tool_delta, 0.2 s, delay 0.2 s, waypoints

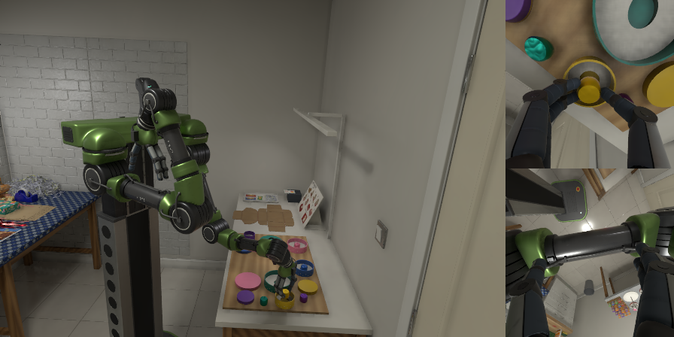R -330 283 938, 0 100 0, 85 0 -52, 126, tips 0 -75 146, 12 74 147, -12 74 147. L 184 873 1142, 0 100 -2, 78 1 63, 28, tips 0 23 145, 12 -22 147, -12 -22 147. Base. Camera 1742, 1 27 96, 100 -4 0

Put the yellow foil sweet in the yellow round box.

R501500500500500500500 L500500520499501500485t500496499i500503499m500501500 B500500500
